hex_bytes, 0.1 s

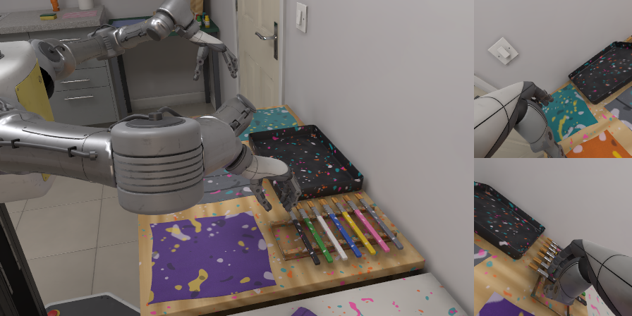R 67 553 765, 15 99 3, 97 -15 21, 22, tips 15 32 134, 25 70 135, 7 70 135, -11 71 132. L -88 420 1284, 0 100 0, -97 0 -22, 104, tips 9 10 133, 25 -112 135, 7 -113 135, -11 -113 131. Base. Camera 1427, -2 49 87, 100 4 0

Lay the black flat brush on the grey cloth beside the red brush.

77A8668247E78037FFC96800800800800800800800800800800800800800800800800800800000800800800800800800800800800800800800800800800
